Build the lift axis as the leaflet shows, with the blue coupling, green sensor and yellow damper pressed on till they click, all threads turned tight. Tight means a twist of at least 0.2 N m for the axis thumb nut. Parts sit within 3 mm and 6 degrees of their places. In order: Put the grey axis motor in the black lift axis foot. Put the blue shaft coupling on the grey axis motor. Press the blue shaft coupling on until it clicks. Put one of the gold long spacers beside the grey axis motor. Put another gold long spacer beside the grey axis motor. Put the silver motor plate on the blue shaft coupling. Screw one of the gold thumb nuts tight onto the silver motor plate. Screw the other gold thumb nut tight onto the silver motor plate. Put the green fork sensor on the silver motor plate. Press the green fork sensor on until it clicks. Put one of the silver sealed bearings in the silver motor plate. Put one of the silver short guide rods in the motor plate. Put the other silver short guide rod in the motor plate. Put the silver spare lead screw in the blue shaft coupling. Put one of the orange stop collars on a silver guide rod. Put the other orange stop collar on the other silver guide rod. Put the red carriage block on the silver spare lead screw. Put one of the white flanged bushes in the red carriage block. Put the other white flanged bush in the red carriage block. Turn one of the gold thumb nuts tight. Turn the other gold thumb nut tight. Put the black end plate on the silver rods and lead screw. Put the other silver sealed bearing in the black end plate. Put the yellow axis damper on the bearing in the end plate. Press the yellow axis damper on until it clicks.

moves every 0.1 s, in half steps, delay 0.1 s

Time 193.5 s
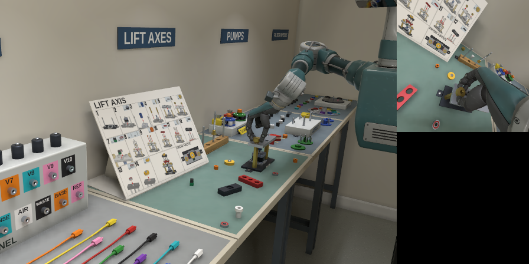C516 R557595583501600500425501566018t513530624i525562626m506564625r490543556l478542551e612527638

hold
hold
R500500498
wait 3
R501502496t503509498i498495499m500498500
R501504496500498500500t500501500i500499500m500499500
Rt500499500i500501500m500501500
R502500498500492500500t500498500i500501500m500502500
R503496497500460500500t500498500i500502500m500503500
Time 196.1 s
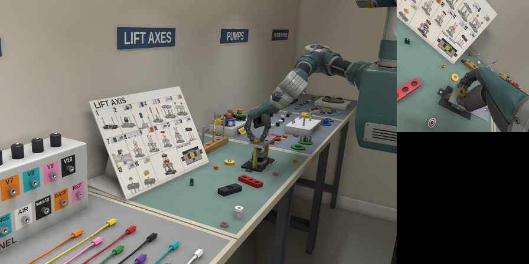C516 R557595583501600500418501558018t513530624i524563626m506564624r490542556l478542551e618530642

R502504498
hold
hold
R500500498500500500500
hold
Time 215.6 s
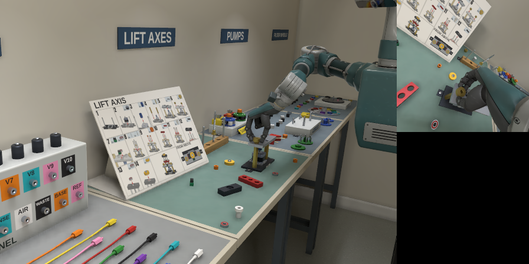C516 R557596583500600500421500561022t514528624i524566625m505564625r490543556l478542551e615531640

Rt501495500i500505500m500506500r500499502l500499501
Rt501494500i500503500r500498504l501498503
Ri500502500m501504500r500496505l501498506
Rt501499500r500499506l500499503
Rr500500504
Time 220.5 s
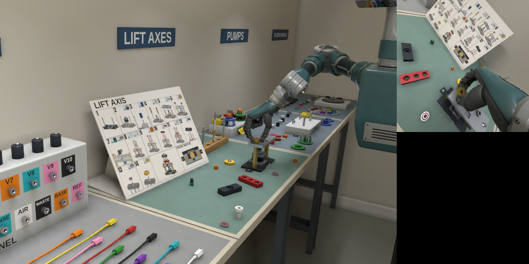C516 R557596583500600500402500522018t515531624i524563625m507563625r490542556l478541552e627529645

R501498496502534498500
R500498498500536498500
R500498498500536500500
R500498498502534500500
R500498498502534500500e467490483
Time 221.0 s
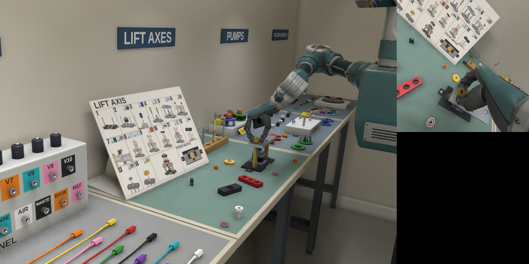C516 R557596583500600500412500548018t515531624i524563625m507563625r490542556l478541552e620529643

R500498498500528498500
R500498498500516498500
Rt502522492i499490497m499490496r500501499l500501499
hold
Rt503525491i498489496m499489495
Rt501514496i499494498m500494497
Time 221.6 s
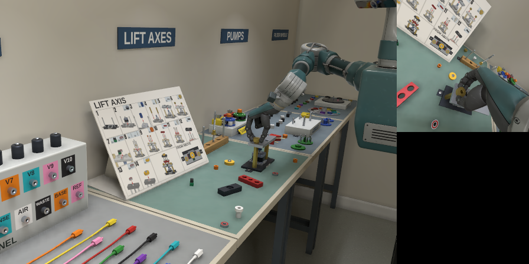C516 R557596583501600500421500561017t515531624i524563625m506563625r490543555l478542551e614528639

Rt500501500i500499500m500499500l500499501
Rt500499500i500501500m500501500
Rt500499500i500502500m500502500r500499500
Rt500499500i499502500m500502500
R503500497t500498500i500503500m500503500
Rt500495499i500505500m500505500r500500503l501499502
Rt500495500i500504500r500499504l501498503
Rt500497500r500499507l501499505
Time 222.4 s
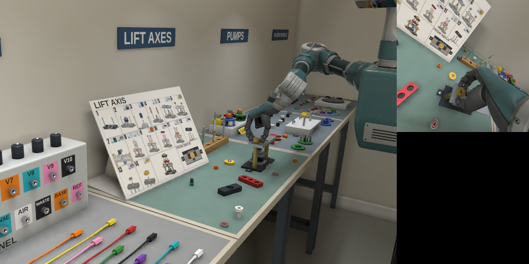C516 R557596583501600500421500561028t515525624i524568625m506568625r490542557l478541553e614528639

Rl501499504
Rr500500503l501500504
Rr500500502l501499502
Rr500500502l500500502
Rr500500502
Rr500500502
R500496498500486502500
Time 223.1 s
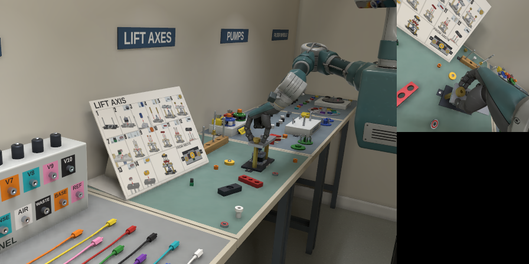C516 R557596583501600500421500561032t515523624i524570625m506570625r490541565l478539559e614528639

R498492498500456502500
R500490498500430502500
R502492498500420502500
R502496498498418502500
R500498498498418502500
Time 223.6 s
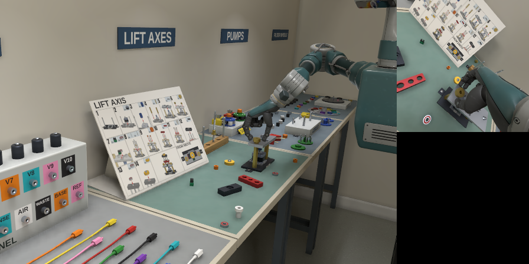C516 R557595583500600500403500524032t515523624i524570625m506570625r490540566l478539559e626529645

R498500498500432502500e550496513
R498506498500462502500
R498508498t500505500i500496500m500496500
R501506496
Rt500505500i500496500m500496500
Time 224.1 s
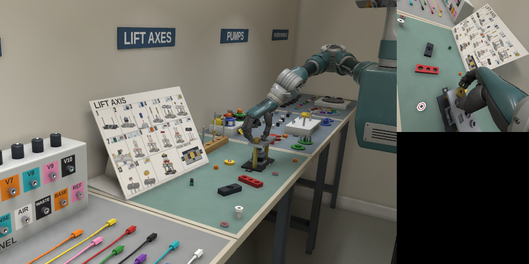C516 R557596583499600500402500479030t515524624i524569625m506569625r490540566l478539559e636529648

Rt500505500i500496500m500496500
Ri500496500m500496500
Rt500499500i500495500m500496500
Rt500505498i499498499m500499499
Rt502516495i499494498m500494497r500500498l501500498
Rt503527490i498490496m499490495r500500497
Rt503528490i498487496m499488495l501501497
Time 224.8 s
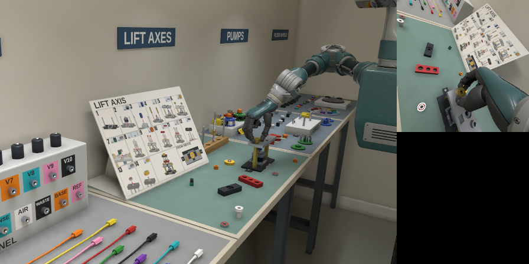C516 R557596583499600500402499479019t515529624i524564625m506564625r490540566l478539559e636529648

Rr500500497
Rr500500497l501500498
Rl500500498
Rr500500497l500500498
hold
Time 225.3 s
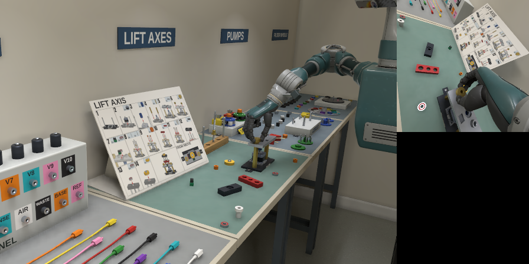C516 R557596583499600500402499479017t515531624i524563625m505563624r490540560l479540555e636529648

Ri498487495r500501497l500501498
hold
R500500498500506500500
R498500498500518498500r500501498l500501498
R498500498500530498500
R500500498502534500500
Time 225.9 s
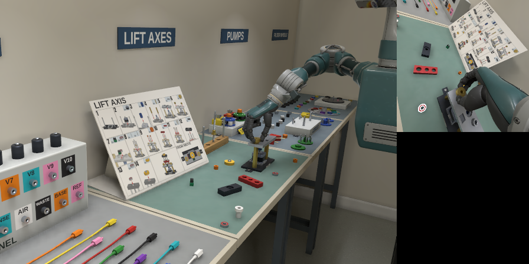C516 R557596583500600500401500487017t515531624i524562625m505563624r490542557l478541552e636529648

R500498498502536500500t503527489r499501499
R500498498500536500500
R500500498500536500500
R500500498502536500500
R498500498502534498500
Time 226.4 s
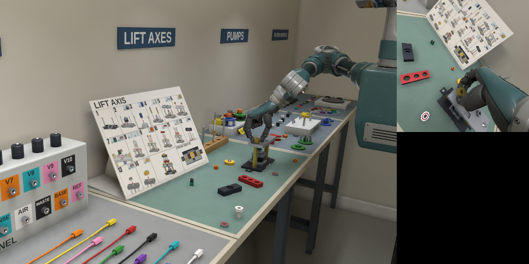C516 R557596583500600500402500518016t515531624i524563625m505563624r490543556l478542551e629530646

R498500498500534498500
R500500498500534500500
R500500498502536500500
R500500498502536498500e463490482
R500500498500536498500
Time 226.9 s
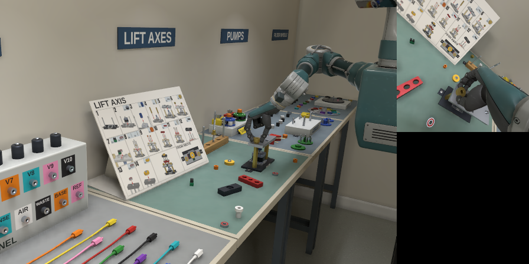C516 R557596583500600500412500548016t515531624i524563625m505563624r490543556l478542551e620530643

R500498498500528500500
R500498498500516500500
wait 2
Rt503522493i498490497m500491497
Rt501508498i499496499m500496499
Rt500499500i500501500m500501500
R500500498t500499500i500501500
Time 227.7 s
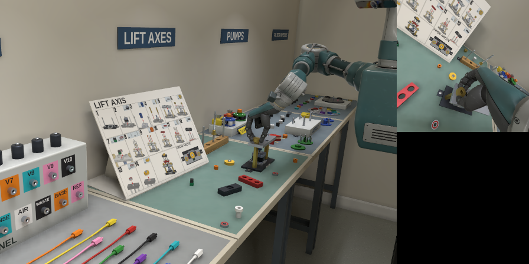C516 R557596583500600500421500561019t515529624i524563625m505563625r490543556l478542551e614529640

Rt500499500i500502500m500502500
Rt500499500i500502500m500502500
Rt500495500i500505500m500505500r500500501l500500501
Rt500494499i500505500r500500503l500498504
Rt500496500m501504500r500499504l500499503
Rr500498507l501498505
Rr500500504l501500503
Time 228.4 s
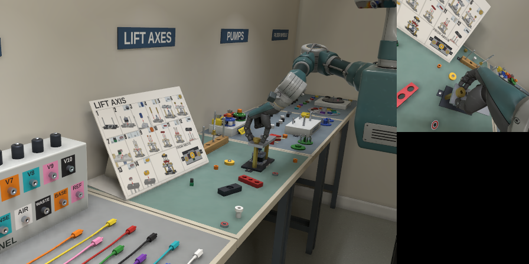C516 R557596583500600500421500561031t514523624i524570625m506569625r490542559l478540554e614529640

Rt501501500r500501504l500500503
Rr500500502l500500502
Rr500500502
Rl501500501
R500498498500496500500r500499501l501500501
R500494498500470500500r500499501
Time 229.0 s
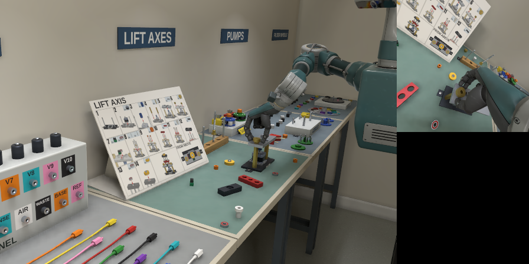C516 R557596583500600500421500561032t515523624i524570625m506570625r490541565l478540558e614529640

R502490498500440500500
R504490499500422502500l500499501
R502494498500418502500
R501498496500418502500e573502524
R498500498500422502500
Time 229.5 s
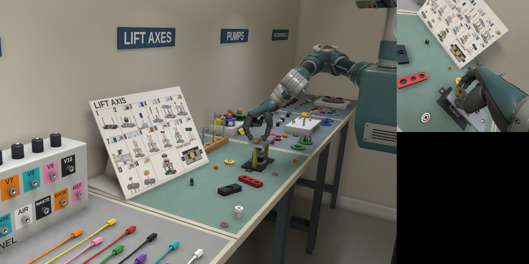C516 R558594583500600500401500516032t515523624i524570625m506570625r490540566l478539560e629529646

R498504498500448502500
R500510498500478502500t500502500i500499500m500499500
R501510496t500505500i500496500m500496500
hold
Rt500504500i500496500m500496500
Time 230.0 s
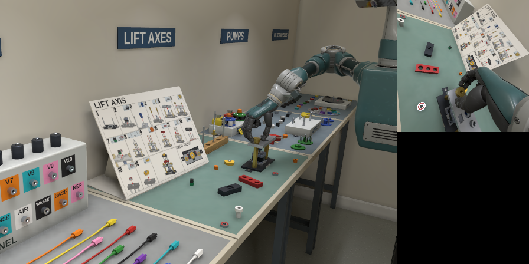C516 R557596583499600500402499478029t515525624i524569625m506569625r490540566l478539560e636530648

Rt500504500i500496500m500496500
Rt500501500i500496500m500496500
Rt500499500i500498500m500498500
Rt500509498i499497499m500497499l501500499
Rt502520493i498492497m499492496r500500497l501500497
Rt503529489i498488496m499488495
Rt503527490r500500497
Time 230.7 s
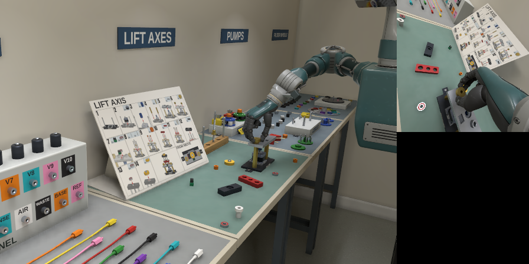C516 R557596583499600500402499479018t515530624i524564625m506564625r490540564l479539558e637530648

Ri498486496m500488495r500500497l501501497
hold
Rr500500497
Rr500501497l500500498
hold
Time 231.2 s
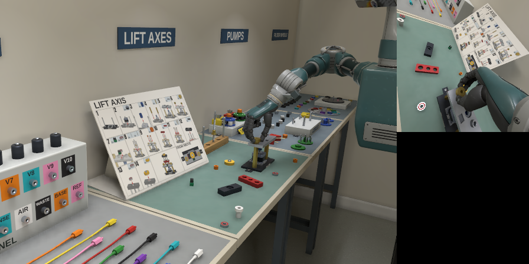C516 R557596584499600500402499479017t515530624i524563625m506563624r490540560l479540555e637530648

Rr500501497l500500498
hold
R501498496500512498500
R501496496498526498500r500501499l500501499
R499496496500534498500
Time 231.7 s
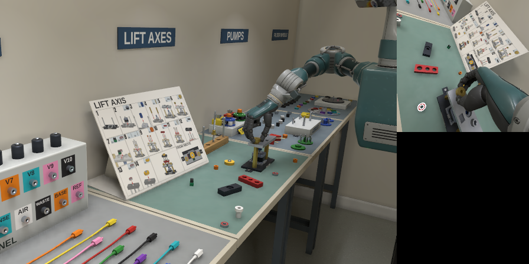C516 R557596583500600500401500484017t515531624i524563625m506563624r490541557l479540552e636530648

R501496496500534500500
R501498496500534500500r499501499l500501499
R500498498500536500500e473494490
R500498498502536498500
R500498498502534498500
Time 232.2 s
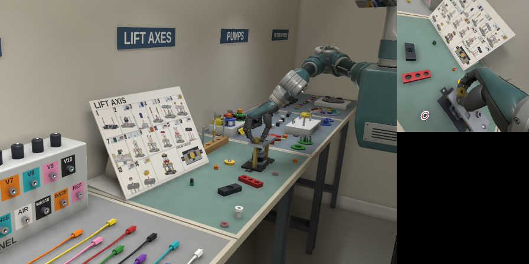C516 R557596583500600499402500518017t514531624i524563625m506563625r490543556l478542551e628530646

R500498498502534500500
R500498498500534500500
R500498498500536500500
R500498498502536498500
R500498498502534498500t505527489
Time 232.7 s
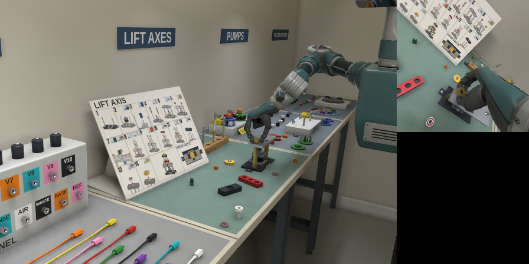C516 R557596583500600499411500545017t514530624i524562625m506563625r490543556l478542551e621530643

R500498498500532500500
R500498498500522500500
hold
hold
Rt504522492i498490496m500491496
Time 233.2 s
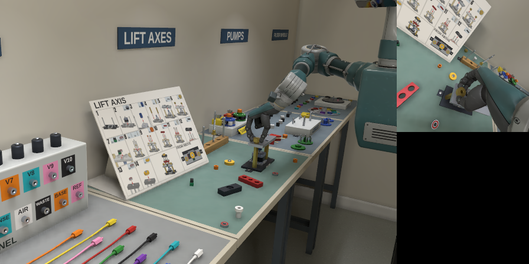C516 R557596583500600499421500561017t514530624i524563625m506563625r490543556l478542551e615530640

Rt502508498i499496499m500496499
Rt500499500i500501500m500501500
Rt500499500
R503498497t500499500i500502500m500502500
Rt500499500i500502500m500502500
Rt500496500i500505500m500505500r500500501l500500501
Rt501495500i500505500m500505500r500500503l500499504
Rt501496500i499504500r500499504l501497504
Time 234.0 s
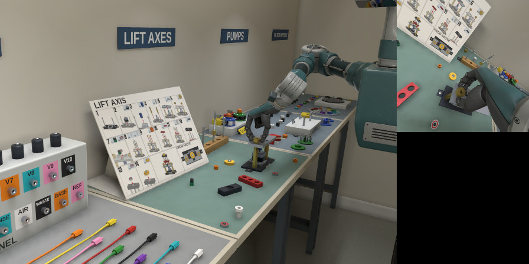C516 R557596583500600499421500561025t514527624i524566625m506566625r490543556l478542551e615530640

Rt501499500r500498507l501499504
Rr500499504
Rr500501503l500500502
Rr500500502l500500502
Rr500500502
Rl501500502
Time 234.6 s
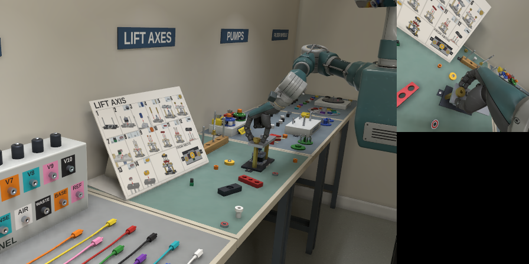C516 R557596583500600499421501561032t515523624i523570625m506570625r490541564l478540557e615530640

R500498498500496500500r500500501
R500496498500458500500r500499501
R500490498500412500500l500500501
R502490500500392502500r500499501e610496542
R502494500499396504500e594488528
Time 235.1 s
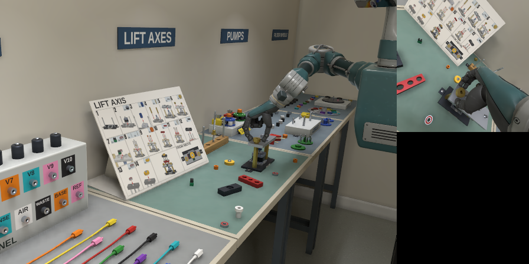C516 R557595583501600500403501526032t515523624i523570625m506570625r490540566l479539559e623530644

R498500498499418504500
R497504495500456502500
R498508498t500505500i500495500m500496500
hold
Rt500505500i500495500m500496500
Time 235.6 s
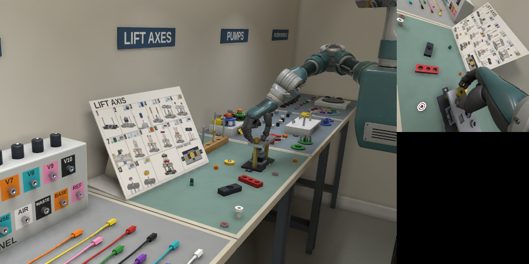C516 R557596583500600500402500479027t515526624i524568625m506568625r490540566l478539559e636528648

Rt500504500i500495500m500495500
Rt500504500i500495500
R501500496t500499500i500500499m500495500
Rt500504499i500497499m500498499
R501500496500498500500t501516495i499492497m500494497r500501498l501500498
Rt502522493i498489497m499492496r500500497
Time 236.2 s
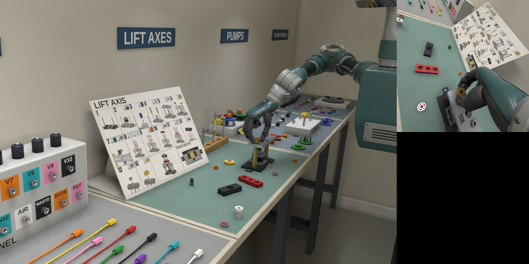C516 R557596583500600500402500480020t515529624i524564625m506563625r490540566l478539559e636529648

Rt502520493l501500497
Rr500500497
Rm500492497r500500497l501500498
Rl500500498
Rr500500497l500500498
hold
Rr500501497l500501498
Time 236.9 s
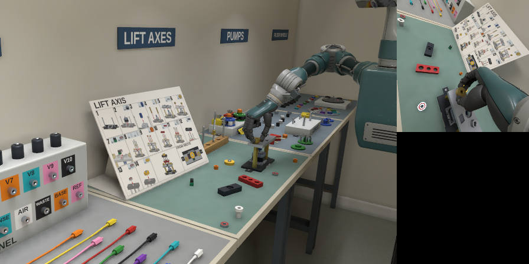C516 R557596583500600500402500479017t515530624i523563625m506563625r490540560l479540554e636529648

hold
R500498498500508500500
R500498498500520500500r500501498l500501498
R500498498502530500500
R500498498502534500500
R500498498500536500500r499501499e475496491
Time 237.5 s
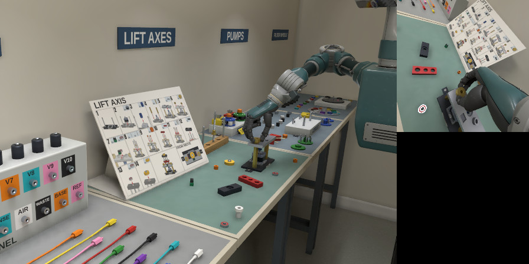C516 R557596583500600500400500491017t515530624i523563625m506563625r490541557l478541551e634529648

R500498498500536500500
R500498498502534500500t503520493i499489497m500491496r500502499
R500498498502534500500
R500498498500534500500r500501500
R501500496500536500500t503522492
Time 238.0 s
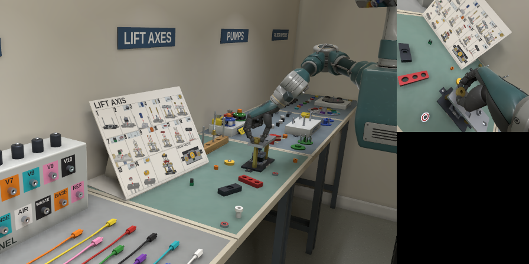C516 R557596583499600500402499522017t515530624i524563625m506563625r490543556l478541551e627529645

R501500496502536498500t503525491i497488496m499489495
R501498496502534498500t504526490i497487495
R500498498500534498500t504524491
R500498498500534500500t504523492i498488496m500490496
R500498498502530500500
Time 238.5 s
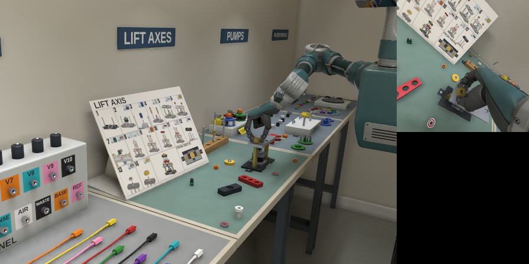C516 R557596583500600500414500551017t515531624i524562625m505563624r490543556l478541551e618529642

hold
hold
hold
Rt502513496i499494498m500495498
Rt500501500i500499500m500499500
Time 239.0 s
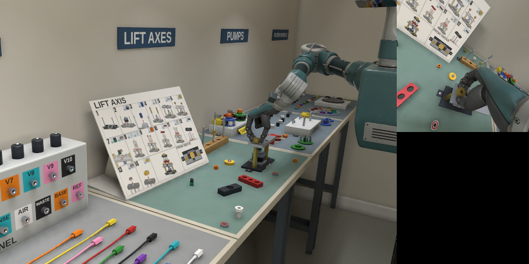C516 R557596583500600500421499562017t515530624i524562625m506562625r490543556l478541551e614529640

Rt500499500i500501500m500501500
Rt500499500i500502500m500502500
Rt500499500i500502500m500502500
Rt500498500i500503500m500503500
Rt500495500i500505500m500505500r500499502l500499502
Rr500500504l501498505
Rt500497500m500503500r500499504l500499504
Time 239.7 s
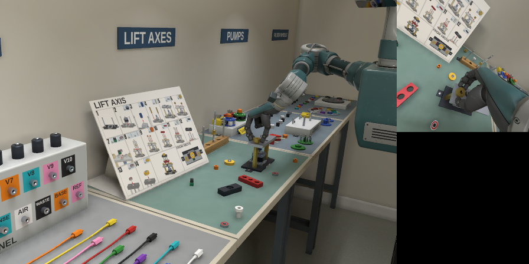C516 R557596583500600501421499561028t515525624i524568625m506568625r490543557l478541552e614529639

Rr500497504
Rr500497504l500500502
Rm501501500r500499504
Rr500501504
Rt500501500r500500502l501500502
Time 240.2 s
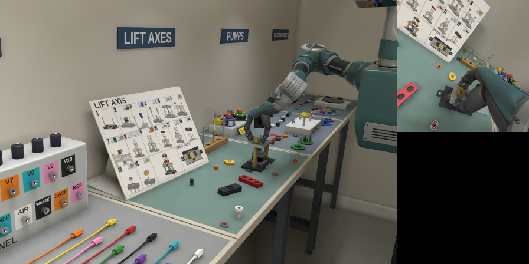C516 R557596583500600501421499561032t515523624i524570625m506570625r490540564l478540557e614529639

Rr500500502
hold
Rl500500501
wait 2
Rl500499501
R501498496498486500500m500499500
R502492498498448500500e558492525
R502488500498412500500t500505500i499495500m500496500l501500500
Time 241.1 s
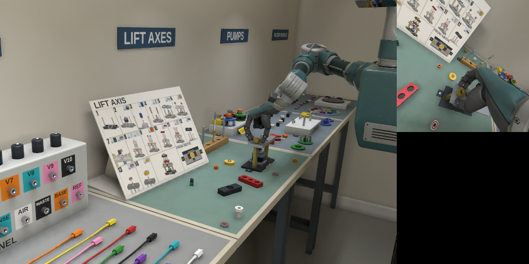C516 R557596583500600500419500559031t515524624i524570625m507570625r490540566l478539559e615529640

R502490500500396500500m500496500
R500496498500398502500t500505500i500495500m500496500
R499504496498406502500t500505500i500499500m500496500e564488516
R501508496498416500500t500504500m500496500
R498504498498444502500t500501500i500498500m500499500e520476500
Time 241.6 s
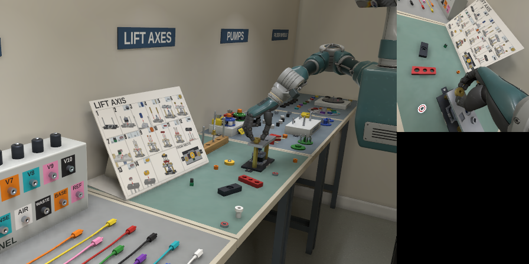C516 R557595583501600500402501481022t515529625i524566626m507566625r490540566l479539559e635527648

R500502498498480502500t500508497i499494498m499497498r500500498l500500499
R501502496500522500500t501515495i499491498m499494498r500500497l500500497
R503502497502556498500t501516495m500494498l501500497
R501500496502574500500t501513496i499493498r500500497
R500500498502590500500t503514496i499492498m500493498r500500497l501501497
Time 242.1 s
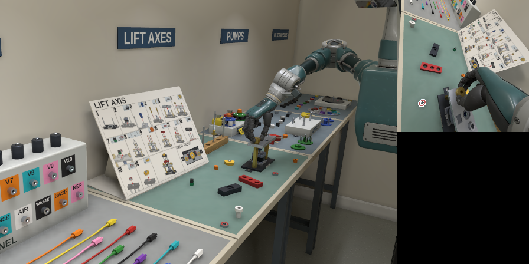C516 R557596583501600500403501475018t514531624i524564625m506564625r490540564l479539557e636524647

R500500498500604500500t504515496m499492497
R498500498500614498500t505513496i498493498m499493497r500500497l500500498e395496457
R498500498502620498500t507516496i498492498m500493497r500500497l500500498
R499500496502624498500t508518494i498491497m500493497l500500498
R501500496502626498500t509519494r500501497l500501498e398478423
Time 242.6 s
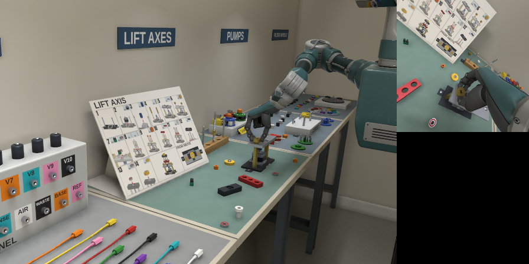C516 R557596583501600499421501561017t511531624i524563625m506563625r490540560l479540554e615525639

R500500498502626498500t510519494m499491497e415438412
R500498498502626498500t512518494l500501499e433452422
R498498498502628498500t515518494i497491497r499501499l500501499
R494498499500628498500
R494498499500626498500
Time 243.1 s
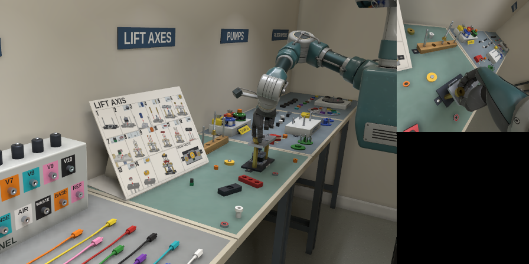C516 R558596583499600500518500598014t508533623i525563625m506561624r490541557l478541551e595519621

R494498501500626500500t517517494i498489496m500497498r500502499
R492498500500628500500
R491498504500628502500e514516521
R495498505500628502500t518515495i497487496
R496498507500628502500
